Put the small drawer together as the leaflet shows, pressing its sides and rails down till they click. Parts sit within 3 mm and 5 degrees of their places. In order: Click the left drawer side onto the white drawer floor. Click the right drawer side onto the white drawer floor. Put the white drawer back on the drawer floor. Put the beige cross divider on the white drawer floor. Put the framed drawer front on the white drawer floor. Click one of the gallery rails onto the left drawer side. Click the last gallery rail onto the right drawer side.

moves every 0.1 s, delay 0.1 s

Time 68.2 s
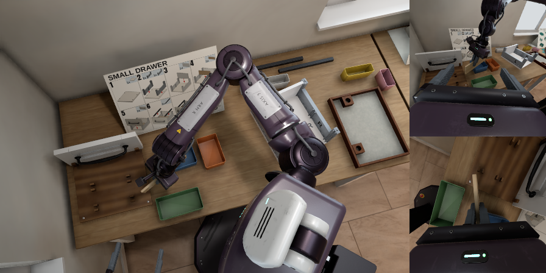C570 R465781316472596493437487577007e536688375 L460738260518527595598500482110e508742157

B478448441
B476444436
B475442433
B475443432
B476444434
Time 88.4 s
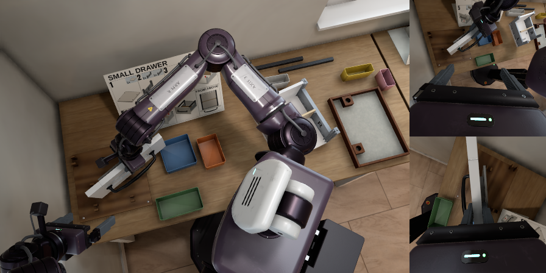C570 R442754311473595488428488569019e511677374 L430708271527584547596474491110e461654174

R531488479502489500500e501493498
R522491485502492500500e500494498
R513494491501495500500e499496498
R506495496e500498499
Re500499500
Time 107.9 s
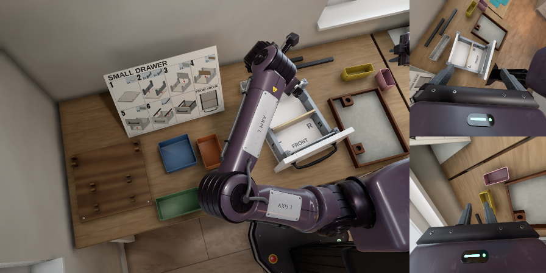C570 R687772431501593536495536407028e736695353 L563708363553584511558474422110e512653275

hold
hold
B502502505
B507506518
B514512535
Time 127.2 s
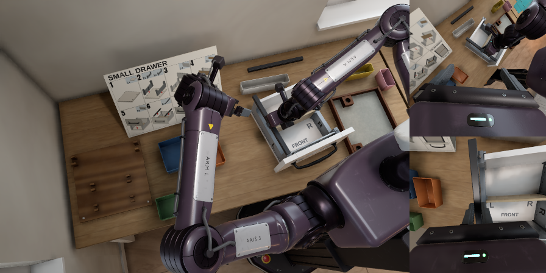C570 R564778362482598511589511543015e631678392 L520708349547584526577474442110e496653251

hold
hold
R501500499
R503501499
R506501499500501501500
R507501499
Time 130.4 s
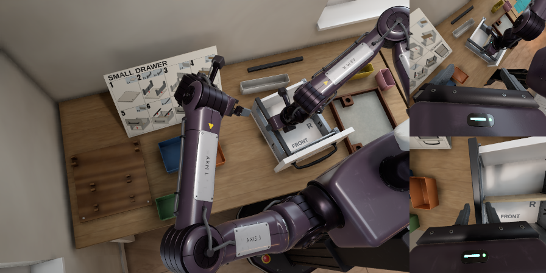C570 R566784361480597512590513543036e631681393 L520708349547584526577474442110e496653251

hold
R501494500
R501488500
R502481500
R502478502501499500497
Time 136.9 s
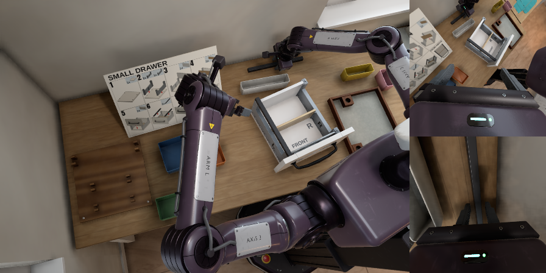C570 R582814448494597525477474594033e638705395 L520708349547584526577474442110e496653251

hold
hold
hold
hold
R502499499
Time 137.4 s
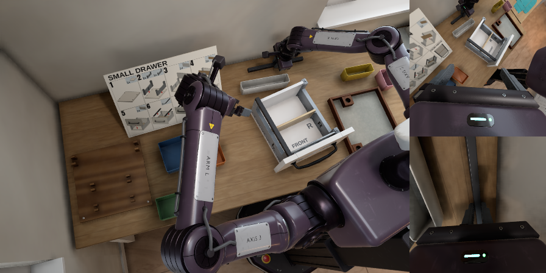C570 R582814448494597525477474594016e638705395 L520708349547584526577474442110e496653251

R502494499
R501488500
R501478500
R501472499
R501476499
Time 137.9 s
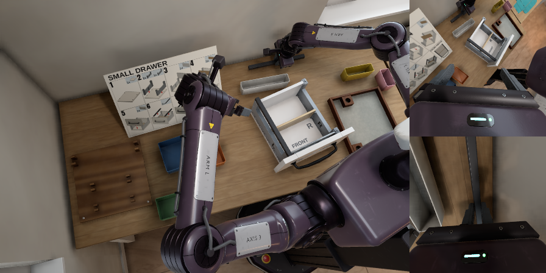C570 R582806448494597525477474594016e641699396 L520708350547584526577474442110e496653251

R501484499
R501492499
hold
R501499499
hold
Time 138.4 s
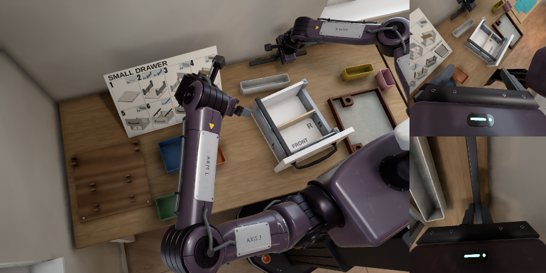C570 R582802448494597525477474594016e642697397 L520708350547584526577474442110e496653251

hold
hold
R501493498
R503487496500502501500
R507482489499507502500
R511479480497511503500
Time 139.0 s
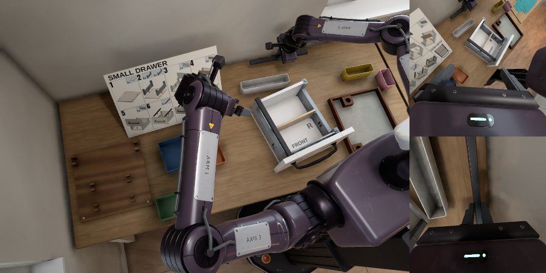C570 R584796445494597525485475596016e646694397 L520708350547584526577474442110e496653251

R514475473496515504500
R516473469496518504500
R516472468496520504500
R516473467496520504500
R516475467495520503500
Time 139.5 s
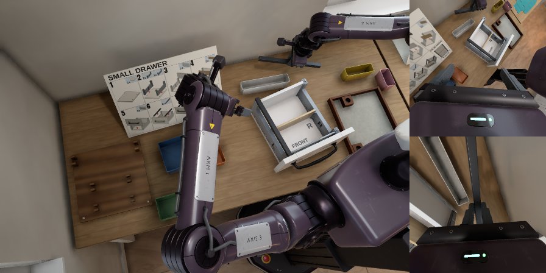C570 R591783430493598520517481597016e662688397 L520708349547584526577474442110e496653251

R516477467495520503500
R516480467495519503500
R517483467495519502500e515495496
R517486467495520501500e511489496
R516489467494520501500e509483495
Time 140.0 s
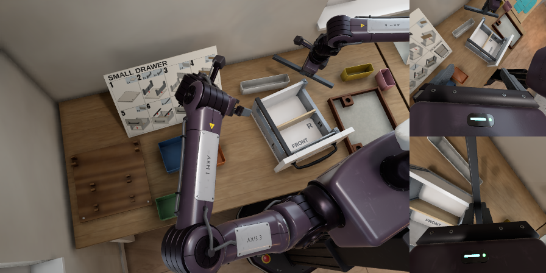C570 R600772412495599514552491585016e674684394 L520708350547584526577474442110e496653251

R516492467494520501500e508482494
R516494467494520500500e507484494
R517495467495519499500e508493496
R517496468495519499500e509497496
R515499469495519499500e507493496
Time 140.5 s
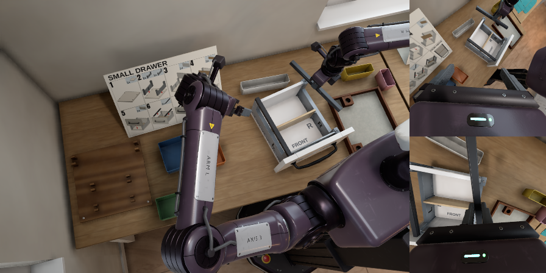C570 R608769394498600505580498560016e680678391 L520708350547584526577474442110e496653251

R514502472495517499500e505495497
R510510479497512499500e502501500
R507519487498507499500
R504520494
R501515498
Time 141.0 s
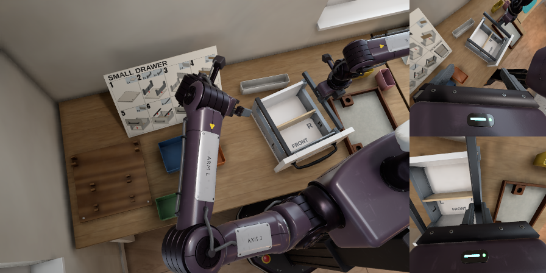C570 R613776385501600500590499543016e680679391 L520708350547584526577474442110e496653251

R501508499
R500502499
R500499499500501501500
hold
R501499500500500500500
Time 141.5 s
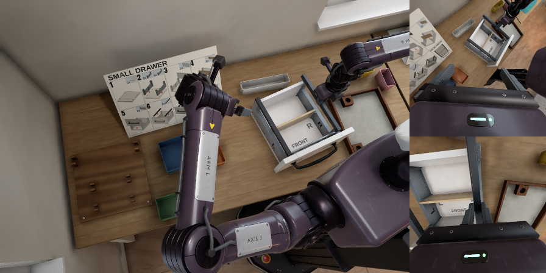C570 R613778385500600500591500542016e680680391 L520708349547584526577474442110e496654251

hold
hold
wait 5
R500500499
hold
hold
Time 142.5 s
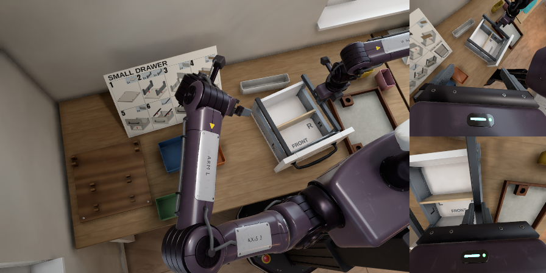C570 R613779385500600500591500542016e680680391 L520708350547584526577474442110e496653251

hold
R502500499
R504500499501500498500
R506501498502499497500
R506502498502499497500
R505503498502500498500
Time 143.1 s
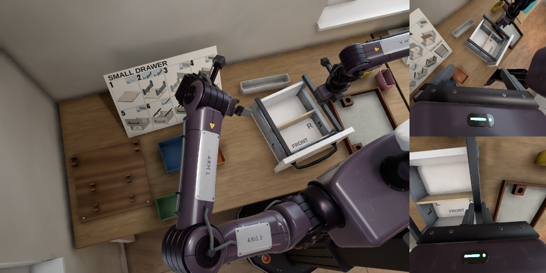C570 R615779384504600502590496543016e679680392 L520708350547584526577474442110e496653251

R503503499
R501503499
R501503499
R501503499
R501502499
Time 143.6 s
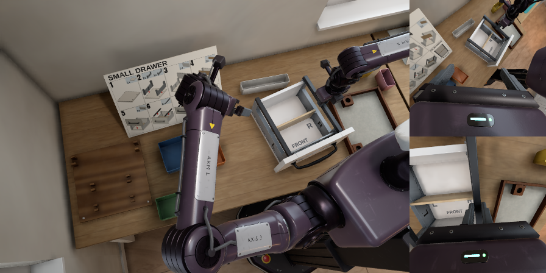C570 R615781384504600503590495543016e678681392 L520708350547584526577474442110e496653251

R500502499
hold
hold
R501499500
hold
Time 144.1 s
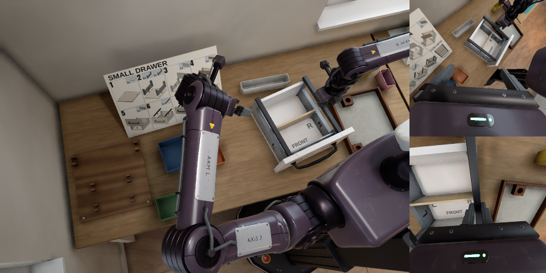C570 R615782384504600503590495543015e678681392 L520708350547584526577474442110e496654251

R501500499
R501502499
R500505499
R500507499
R500507499
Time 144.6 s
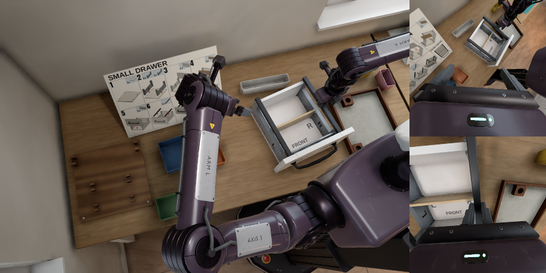C570 R615783384505600503590495543015e677681393 L520708349547584526577474442110e496653251

R500509499
R500510499
hold
hold
R500506499
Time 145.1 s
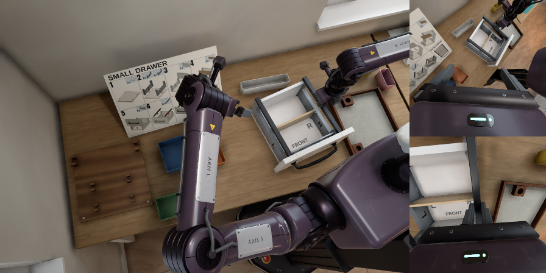C570 R615783385504600504590494543015e677682393 L520708349547584526577474442110e496653252

R500503499500500500522
R500502499
hold
hold
hold
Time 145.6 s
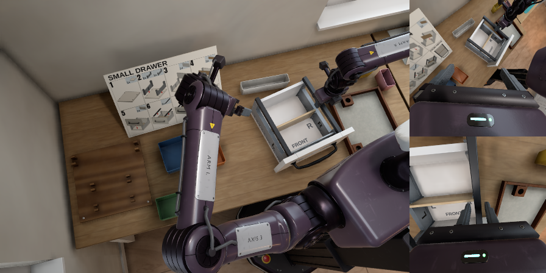C570 R615784385505600504590494543037e677682393 L520708350547584526577474442110e496653251

hold
R502498498
R502494499
R501488499500500500540
R501478498501500501540
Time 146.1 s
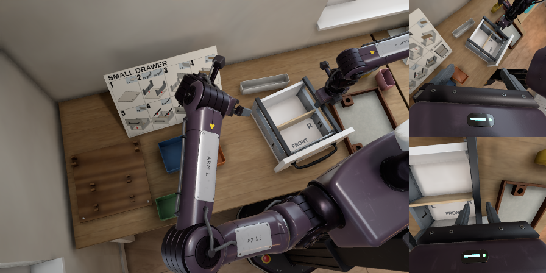C570 R615781384505600503590494543037e678681392 L520708350547584526577474442110e496654251

R502469497502500502540e510485493
R506465490503500503540
R509465485505500505540
R509471485505500505540
R507478488504500504533e519514494
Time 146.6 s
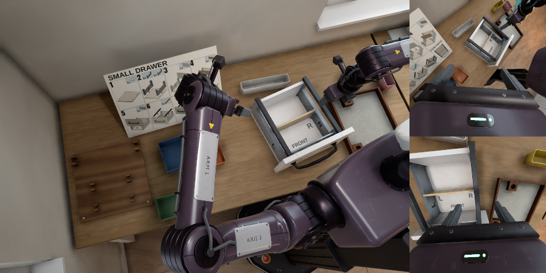C570 R618764379497599511590498543079e689675386 L520708349547584526577474442110e496653251

R504487494502500502500e511519499
R502496499501500501500
R500500500
hold
hold
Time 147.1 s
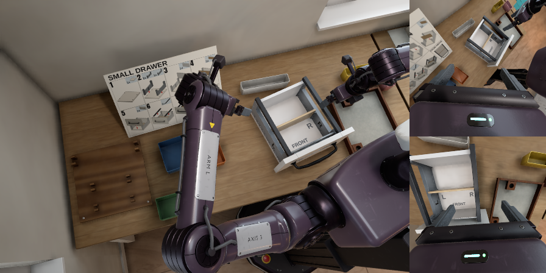C570 R619761378495599513590499543110e692680386 L520708350547584526577474442110e496653251

hold
hold
hold
hold
hold
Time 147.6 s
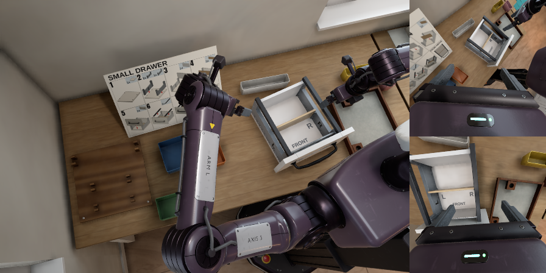C570 R619761378495599513590499543110e692680386 L520708350547584526577474442110e496653251

hold
hold
hold
hold
hold
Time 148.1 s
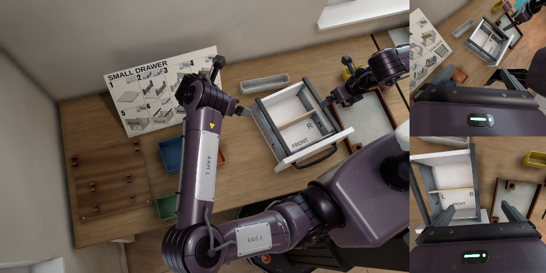C570 R619761378495599513590499543110e692680386 L520708350547584526577474442110e496653251

done
